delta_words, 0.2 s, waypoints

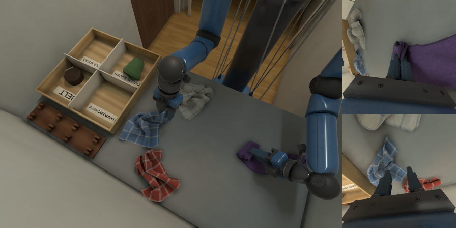R -47 615 252, -13 97 -20, 82 -1 -57, 39. L 301 699 112, -46 72 52, 48 69 -54, 8. Base. Camera 731, -4 93 37, 100 4 0

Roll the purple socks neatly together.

R right 0 L right 2 near 1 open 21 B500500500
